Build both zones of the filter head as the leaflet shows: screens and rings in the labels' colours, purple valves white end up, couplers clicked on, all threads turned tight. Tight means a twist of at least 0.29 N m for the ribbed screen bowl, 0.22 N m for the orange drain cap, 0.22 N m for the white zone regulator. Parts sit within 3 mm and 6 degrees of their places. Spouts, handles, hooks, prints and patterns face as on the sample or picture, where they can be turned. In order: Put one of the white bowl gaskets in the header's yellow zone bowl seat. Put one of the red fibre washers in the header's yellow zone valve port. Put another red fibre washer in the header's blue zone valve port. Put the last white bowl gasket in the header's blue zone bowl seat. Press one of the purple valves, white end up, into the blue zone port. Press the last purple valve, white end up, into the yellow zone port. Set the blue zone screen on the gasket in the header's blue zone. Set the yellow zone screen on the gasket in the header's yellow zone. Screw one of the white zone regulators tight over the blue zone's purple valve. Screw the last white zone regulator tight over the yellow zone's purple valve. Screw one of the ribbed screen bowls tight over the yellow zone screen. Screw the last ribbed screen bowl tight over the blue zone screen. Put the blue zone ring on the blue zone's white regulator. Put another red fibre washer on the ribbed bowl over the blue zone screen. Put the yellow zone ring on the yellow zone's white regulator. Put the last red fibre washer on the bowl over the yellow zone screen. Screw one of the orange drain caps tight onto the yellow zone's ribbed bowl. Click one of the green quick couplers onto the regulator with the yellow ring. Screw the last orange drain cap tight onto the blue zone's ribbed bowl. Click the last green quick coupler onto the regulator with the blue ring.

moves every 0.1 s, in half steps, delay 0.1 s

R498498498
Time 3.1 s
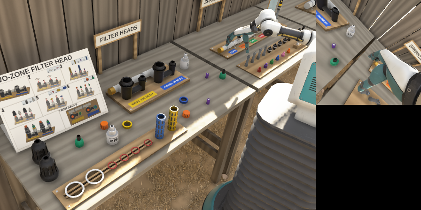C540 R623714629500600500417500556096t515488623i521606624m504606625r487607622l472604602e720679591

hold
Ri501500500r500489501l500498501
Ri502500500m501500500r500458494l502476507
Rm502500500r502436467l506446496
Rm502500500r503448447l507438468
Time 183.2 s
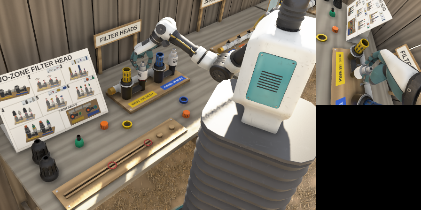C540 R498710566500600501403501477034t515522624i524571626m506571625r490541566l479539559e582680524

R502494498498396498500
R503494497498404498500
R501494496498420500500
R503494497500438500500
R503494497500446500500
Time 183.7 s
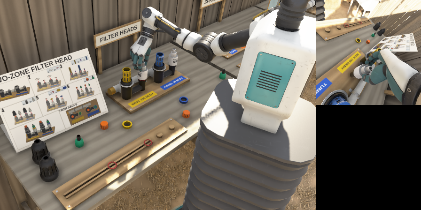C540 R498710566500600500453500412034t515522624i524571626m506571625r490541566l479539559e564662533

R503494497500454500500
R503494495500474500500
hold
R503496497502500500500
hold
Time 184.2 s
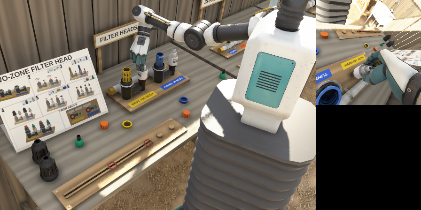C540 R498710566500600500477500403034t515522624i524571626m506571625r490541566l479539559e554650534

hold
hold
R503496495500506500500t500504500i500495500m500497500
R505496497500510500500t500505500i500494500m500495500
R507498496500512500500t500505500i500494500
R505496497500518500500t501500500i500494500m500495500
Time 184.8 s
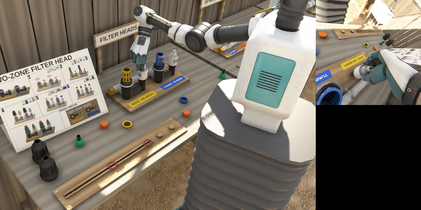C540 R498710566500600500472500404027t514525625i524567626m506568625r490541566l479539559e557654534

R502496498500538500500t501499500i500494500m500495500
R501496496500560500500i500496500m500495500
R501498496500572502500t501508499i499496499m500498499r500500499
R500498500502586502500t502519495i498492497m500494497r500500497l500500498
R500498500500600500500t503528491i498488495m499489494
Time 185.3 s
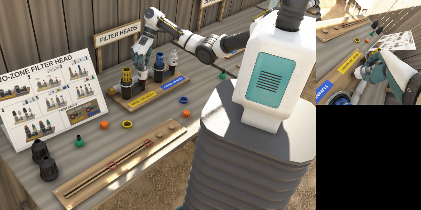C540 R499710565500600500437500422024t515525625i524562626m506565626r490541566l479539559e569666533

R500496498500608500500t503528490i497486494m499486494r500500497l501500497
R500496498500608500500i497485494m499485493r500500497
R500496498500610502500t503524492i497486495m500486495l501501498
R500496500502608500500t503527491i498484495m500485494r500500497l500500498
R500496500502608500500t503524492i498486495m500487495l500500498
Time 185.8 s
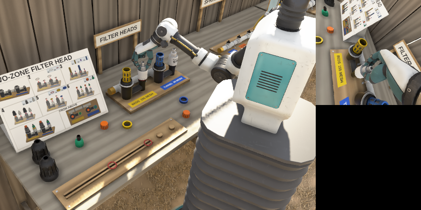C540 R498710566500600500401500517020t514528624i524562625m506565625r490541562l479540556e583684516

R500496502502608500500t503521493i498487496r500500497l500500498
R502496502502608500500t504524491i497487495m499486494l500501498
R504496501502608498500t503523493i497488496m499487495r500501497l500501498
R504496499502608498500t503519494i497489496m499489496l500501498
R504496499502610498500
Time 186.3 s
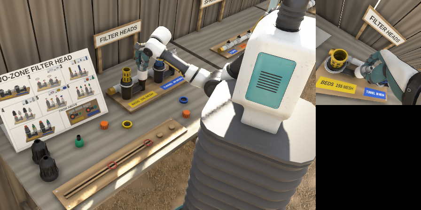C540 R498710566500600499451500587020t515528624i525562626m507565625r490541558l479541553e573685501

R506496499502608500500t503522493i497487495m499488495r500501499l500501499
R506496499500606500500t502520494i498488496
R506496499500610498500r500501499
R505496497500606498500t502523492i498486495m500488495r499501499
R505496497500594498500t502526491i497485495m499487495
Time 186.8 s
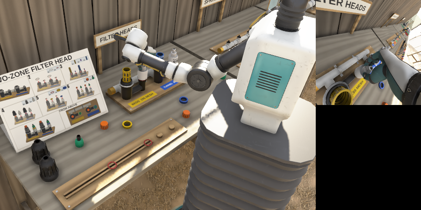C540 R498710566500600500547501588020t516528624i524562626m506565625r490542556l478542551e554672502

R505496497500578500500t502527490i497485494m499486494
R505496495500568500500
R505494495500544500500
R505494495498518500500
hold
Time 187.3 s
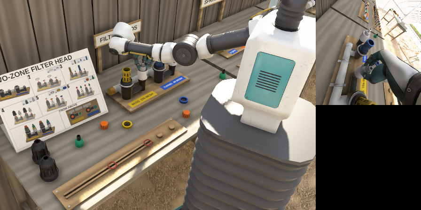C540 R498711567500600500592500540020t515528624i525561625m506564625r489543556l478542551e541653511

hold
R503494495500500500500
hold
hold
hold
